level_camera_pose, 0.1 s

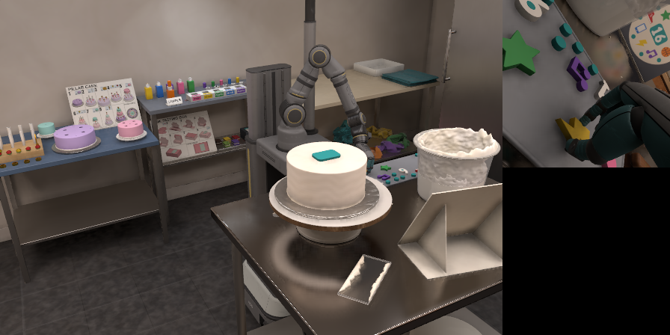R 440 877 1822, -17 98 -8, 41 -1 -91, 11, tips 13 23 104, 13 56 105, 5 37 60. Base. Camera 895, -2 42 91, 100 4 0
R610719706483598492541499409011t500500500i500500500m500500500 B500500500

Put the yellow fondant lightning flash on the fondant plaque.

R610717706483598492541499409000t500510497i501490497m500500498
